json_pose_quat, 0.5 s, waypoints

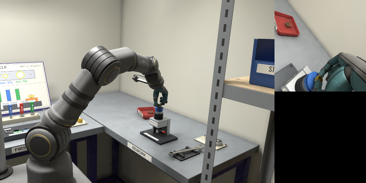R 564 76 142, -2 0 -100, 99 13 -2, 1, tips 14 28 89, 16 48 90, 5 36 57. Base. Camera -156 -685 466, 60 77 -24, 80 -60 4
{"arm": {"position": [0.564, 0.076, 0.142], "rotation": [0.008, -0.658, -0.753, 0.008], "gripper": 0.001, "thumb": [0.014, 0.028, 0.089], "index": [0.016, 0.048, 0.090], "middle": [0.005, 0.036, 0.057]}, "base": [0.000, 0.000, 0.000]}

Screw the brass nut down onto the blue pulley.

{"arm": {"position": [0.561, 0.076, 0.144], "rotation": [0.002, -0.952, -0.305, -0.001], "gripper": 0.000, "thumb": [0.015, 0.033, 0.088], "index": [0.016, 0.044, 0.089], "middle": [0.005, 0.037, 0.053]}}
